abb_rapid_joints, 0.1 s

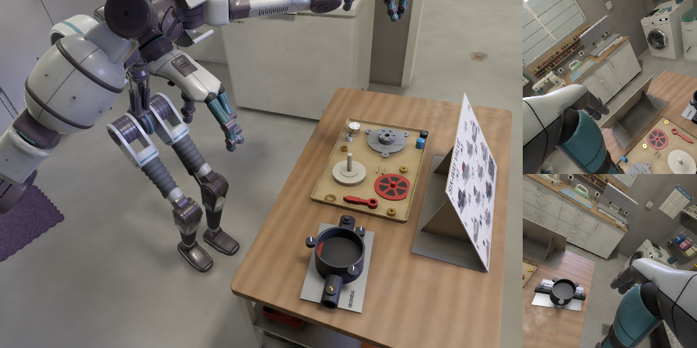R joints 111 56 -51 119 -108 103 -127, 648 -246 1293, 0 0 -100, 100 0 0, 119, tips 21 -14 152, 30 130 154, 6 130 155. L joints 103 52 -35 108 66 -109 38, 697 321 1326, 1 0 -100, -100 0 -1, 119, tips 22 14 152, 30 -130 154, 6 -130 154. Torso joints 464. Base. Camera 1206 -651 1795, -52 49 -69, 76 64 -12
T_ROB_R: MoveAbsJ [110.8,56.1,-50.6,118.7,-107.5,103.1,-127.0], vmax, fine, tool0;
T_ROB_R: g_MoveTo 119.0;
T_ROB_R: Set_thumb [21.3,-13.6,151.9];
T_ROB_R: Set_index [30.0,129.6,153.6];
T_ROB_R: Set_middle [5.7,130.2,154.5];
T_ROB_L: MoveAbsJ [102.9,51.9,-35.5,107.8,65.9,-108.6,37.9], vmax, fine, tool0;
T_ROB_L: g_MoveTo 119.0;
T_ROB_L: Set_thumb [21.5,13.7,151.9];
T_ROB_L: Set_index [29.9,-129.6,153.6];
T_ROB_L: Set_middle [5.8,-130.1,154.5];
Set_torso [464.0];
Set_base [0.0,0.0,0.0];

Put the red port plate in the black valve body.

T_ROB_R: MoveAbsJ [110.9,55.9,-50.7,118.7,-107.6,103.2,-126.9], vmax, fine, tool0;
T_ROB_L: MoveAbsJ [102.9,51.9,-35.4,107.7,66.0,-108.7,37.8], vmax, fine, tool0;
Set_base [28.0,-29.2,0.0];
